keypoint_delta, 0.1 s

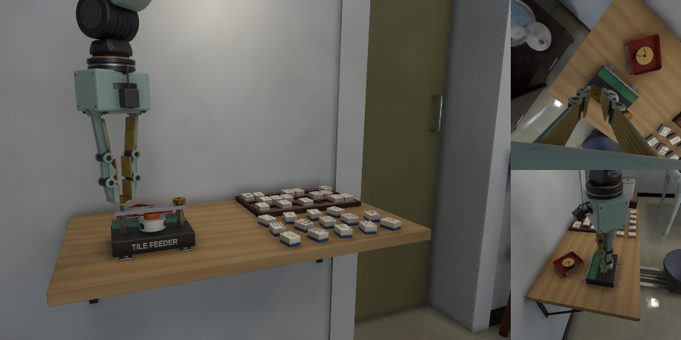R -281 181 760, 0 100 0, 60 0 80, 25. Camera 312, 0 18 98, 100 0 0

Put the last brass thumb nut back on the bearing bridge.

R500504500504500505496500495
